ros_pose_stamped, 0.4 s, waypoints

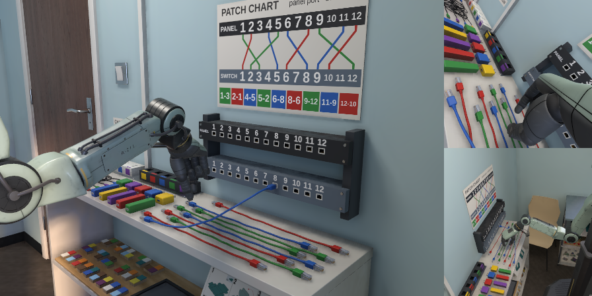R 183 575 95, 11 16 -98, -29 95 12, 12, tips 20 34 149, 21 78 150, 8 52 89, -13 48 80. Base. Camera 698 -254 411, -45 87 -20, 89 45 0
pose: {position: {x: 0.1828, y: 0.5755, z: 0.0951}, orientation: {x: -0.141, y: 0.985, z: 0.072, w: 0.068}}
gripper: {position: 0.0122}
thumb: {thumb_x: 0.0195, thumb_y: 0.0340, thumb_z: 0.1487}
index: {index_x: 0.0205, index_y: 0.0782, index_z: 0.1501}
middle: {middle_x: 0.0079, middle_y: 0.0524, middle_z: 0.0895}
ring: {ring_x: -0.0134, ring_y: 0.0481, ring_z: 0.0798}
base: {forward: 0.0000, left: 0.0000, turn_left: 0.000}

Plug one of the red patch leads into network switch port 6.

pose: {position: {x: 0.1114, y: 0.5614, z: 0.0651}, orientation: {x: 0.048, y: 0.998, z: 0.028, w: -0.022}}
gripper: {position: 0.0116}
thumb: {thumb_x: 0.0203, thumb_y: 0.0349, thumb_z: 0.1484}
index: {index_x: 0.0210, index_y: 0.0773, index_z: 0.1505}
middle: {middle_x: 0.0078, middle_y: 0.0525, middle_z: 0.0898}
ring: {ring_x: -0.0134, ring_y: 0.0481, ring_z: 0.0799}
base: {forward: 0.0001, left: 0.0000, turn_left: 0.001}
